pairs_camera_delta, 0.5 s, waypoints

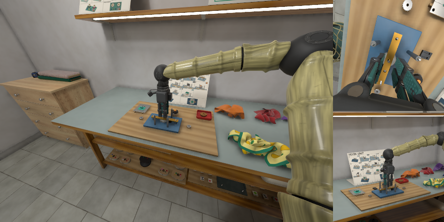R -18 10 674, 1 85 53, 25 -52 82, 30. Base. Head -7 32. Camera 465, 0 -84 -54

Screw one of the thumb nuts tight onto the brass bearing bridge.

position x=-71 y=-37 z=+2 rotation rx=-0.3 ry=-34.0 rz=-21.0 | base forward=+0 left=+0 turn_left=+0.0
